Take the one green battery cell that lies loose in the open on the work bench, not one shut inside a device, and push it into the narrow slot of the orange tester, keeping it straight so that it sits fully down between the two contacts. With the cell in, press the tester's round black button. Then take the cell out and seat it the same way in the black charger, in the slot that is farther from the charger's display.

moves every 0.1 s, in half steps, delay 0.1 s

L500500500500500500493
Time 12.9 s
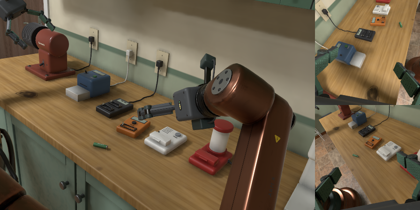C526 R520578402468556576592498540138e524600291 L398574525573567489457533416138e292563475

L515504493
L537512485498498502481
L565522469498494504500
L588530455497492506481
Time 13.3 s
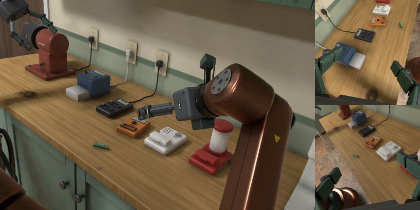C526 R520578402468556576592498540138e524600291 L403576522573568489458532415119e294564477

L598538440497490508500
L600544430497490508481
L595546422499490510500
L590548415499490510482
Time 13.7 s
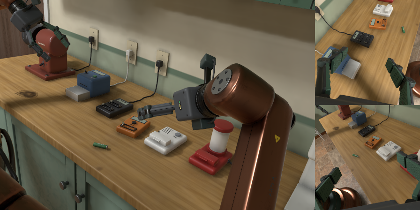C526 R520578402468556576592498540138e524600291 L420584511569572492461528412096e301566481

L584550411501488510500
L580552407501488512482
L575554402501488512500
L569554400501488512483
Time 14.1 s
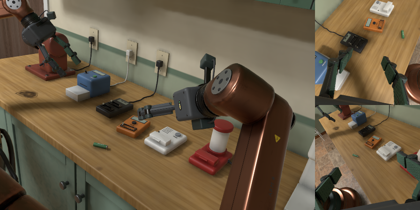C526 R520578402468556576592498540138e524600291 L435593496564577498466526410074e310567485

L565556399501488512500
L561556397501488514481
L557558397503488516500
L555558394503486516488
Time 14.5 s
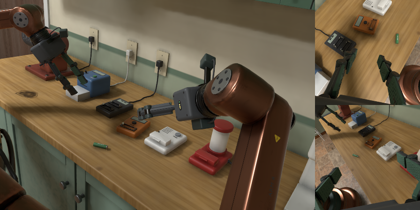C526 R520578402468556576592498540138e524600291 L446603478558582503470524408051e325569490

L551560394505486516500
L547562394505484516500
L545564397505484516500
L541564399505484516500
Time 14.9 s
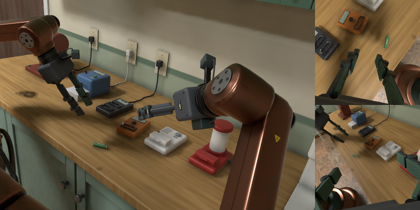C526 R520578402468556576592498540138e524600291 L455614459549587510477524406046e347573493

L534556411505486516500
L526544428505490514500
L516528455503492508500
L508514479502496504500
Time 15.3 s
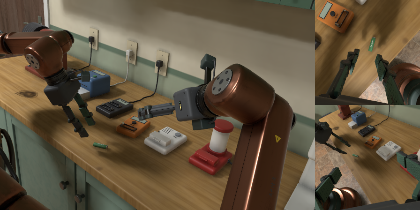C526 R520578402468556576592499540138e524600291 L460623446540590516482525405046e367576490

hold
hold
L498500500
L498500500500500500497
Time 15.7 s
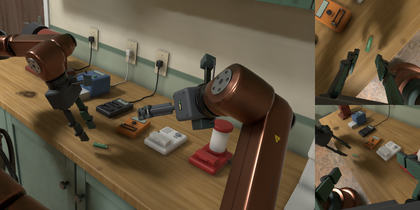C526 R520578402468556576592499540138e524600291 L460623445539590516482525405046e369576490

L502502500498500504500
L508506503495500512494
L518512506490500523500
L523516508487500531494
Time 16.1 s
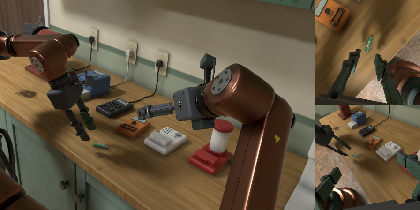C526 R520578402468556576592498540138e524600291 L461624446536592515481523404038e370576490

L529518509485500537500
L529518509485502539494
L527520508485502537500
L524526506485500535496
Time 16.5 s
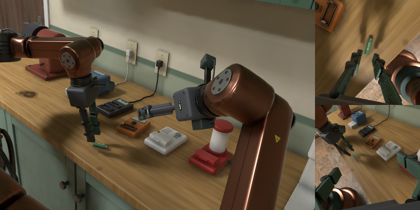C526 R520578402468556576592498540138e524600291 L467628447512599505477507403029e384575485

L518534504490500525500
L510540503495500514500
L504536502
hold
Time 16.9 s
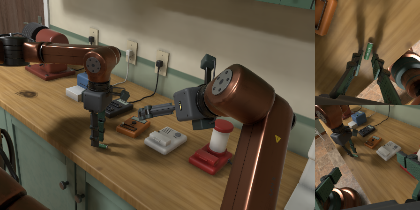C526 R520578402468556576592499540138e524600291 L469634448500600500476500403026e390577482

L500508500
hold
L498500500
L498498500500500500474
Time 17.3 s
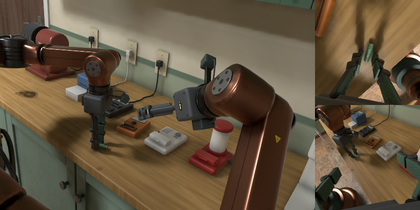C526 R520578402468556576592499540138e524600291 L469635448500600500476500403026e390578482

hold
hold
hold
hold
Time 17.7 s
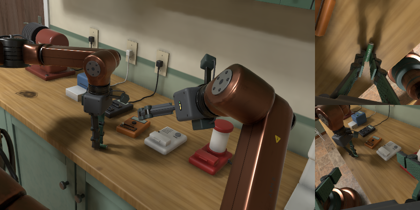C526 R520578402468556576592499540138e524600291 L469635448500600500476500403013e390578482

hold
hold
L500486500
L500464500
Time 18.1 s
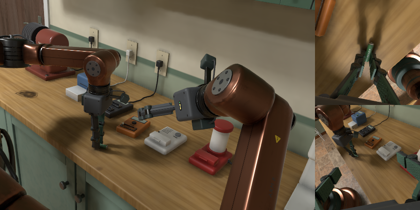C526 R520578402468556576592499540138e524600291 L469635448500600500476500403012e390577482

L507440509502504496500
L516424521507508489500
L533426541512512479500
L547438558516514473500
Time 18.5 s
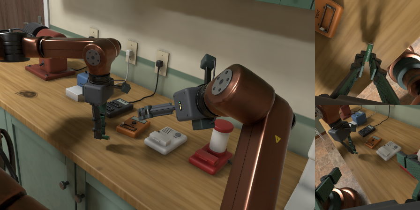C526 R520578402467556576592499540138e524600291 L472623451506600503473505404012e389571483

L558456571516516479500
L565472582512518495500
L564488578507518515500
L554500567503516530500
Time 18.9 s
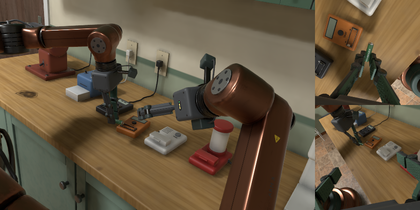C526 R520578402468556576592498540138e524600291 L483617464511599509463513408012e393565482

L544506554501514536500
L534510545499512538500
L525514534499508532500
L516524523500506522500
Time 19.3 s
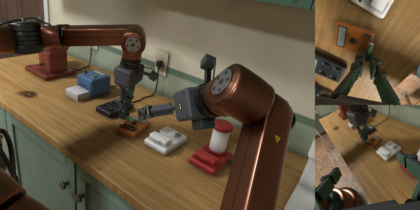C526 R520578402468556576592498540138e524600291 L489619473489599507455502411012e410560471

L507524513
L501516506502502504500
hold
hold
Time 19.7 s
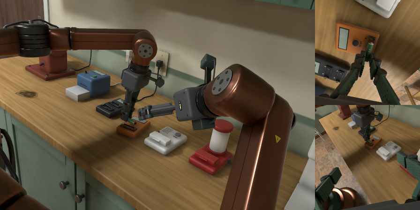C526 R520578402468556576592498540138e524600291 L491622475485598508453500412012e414560468

L500500498
hold
hold
L498506500
L500514500
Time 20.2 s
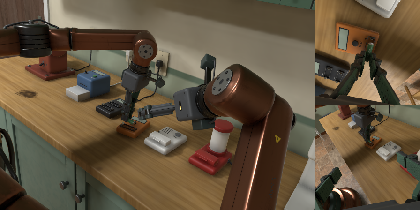C526 R520578402468556576592499540138e524600291 L491622475485598508453500412012e414560467

L500518500
L500516500
L502508498
L504504496500500498500
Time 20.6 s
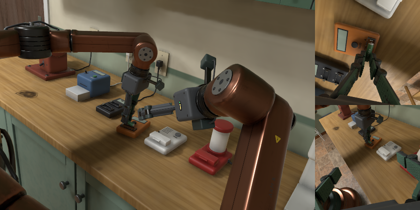C526 R520578402467556576592499540138e524600291 L491625475484598508453500412012e414562467

L504506498497500492500
L500510500493500485500
L496516504490500481500
L494518503488500481500
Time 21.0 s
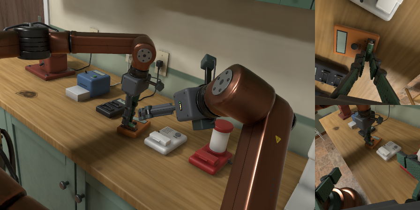C526 R520578402467556576592499540138e524600291 L491626474490599506453501412012e410564471

L494520503489500483500
L494520501493500487500
L496522502
hold
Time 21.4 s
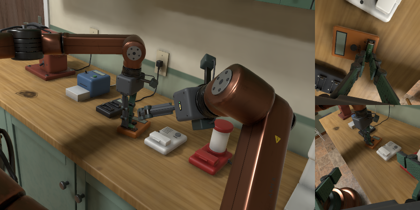C526 R520578402467556576592499540138e524600291 L491628475499600501453500412012e405567475

hold
hold
hold
R498500522503492486483 L498504502
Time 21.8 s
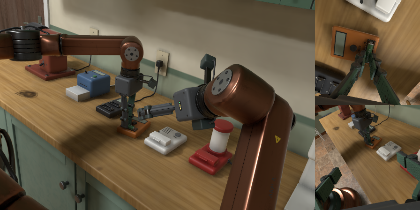C526 R520578402468556576592499540138e524600291 L491629475500600500453500412012e404568475

R496502548508484473460 L498500502500500502510
R495512582514472457460 L498500502500500502508
R493524604517466447460 L498496502500500500507
R494538614519464443460 L500482502
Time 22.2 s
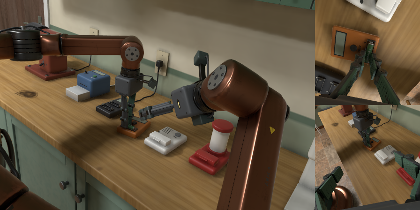C526 R520578409469557576587485547127e526599297 L491629475500600500453500412016e404568475

R494550614517464443460 L502464504504500498490
R494560612517466445460 L507462509515500493500
R495566608517466447460 L511474513525498488484
R493572606514468449460 L514490519532498483500e485494513
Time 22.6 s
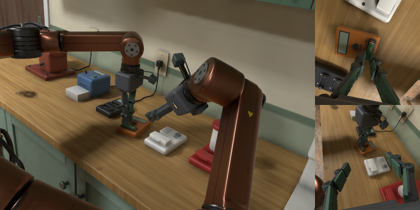C526 R519588431472560575560451563087e528602316 L491624476502600505453505412007e403564476

R493578604514468449460 L518496522534498481500
R491582600515466447460e484530567 L520504526534498481500
R492586594515464447460e481530563 L522514526534498483500
R492590588513464445460e479528556 L520522522527498486500
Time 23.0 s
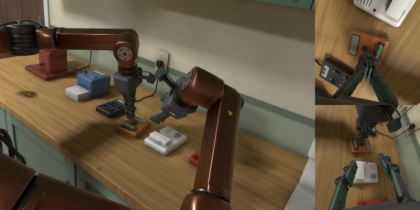C526 R518599447474562575533433567055e526605325 L494623479512597522456525414000e400564478

R491588580513464445460 L515526517521500490500
R491574561510468451463 L507530511
R492556541509474463500 L502528504
R496532522506484476500 L500520500
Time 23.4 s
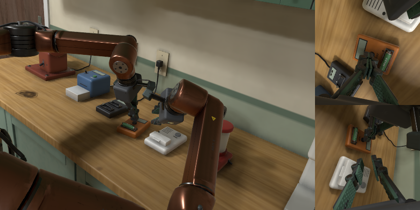C526 R516614461478564574495424564019e523609334 L497628483518592536459540418000e400565478

R499516508
hold
L500506498500500500500
hold
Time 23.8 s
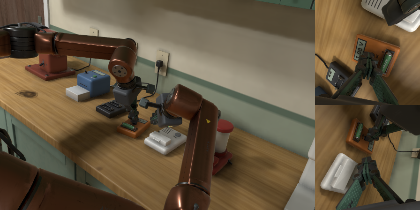C526 R516618464479564574482423562000e522610336 L497629483518591536459541419000e400566478

hold
L498484496496500502519
R498502504 L495466494490500505500
R488510517 L487462485479500510500
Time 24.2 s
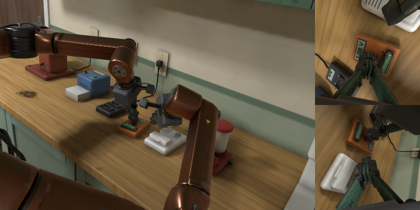C526 R516618464479564574482423562000e522610336 L497628483518592536459540418000e400565478

R475520534 L480476476469500515500
R463534557 L475490470460500519500
R454544570 L475498470458500520500
R456546570e471520560 L476502472462500519500
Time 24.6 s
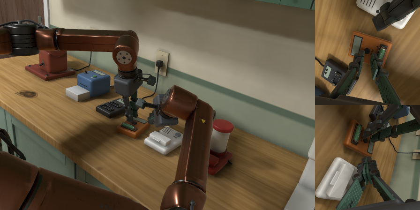C526 R512622471479564574482423562000e520612342 L494624479509598518456520413019e402565477

R461542557 L480510476468500517500
R475536536 L487522483479500510500
R488532517 L495534492
R498520504 L498528498498500502500
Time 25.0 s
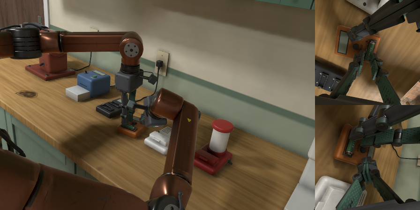C526 R506629480479564574482423562000e516614348 L491626475501600501455501411019e404567475

hold
hold
hold
L500506500500500500481
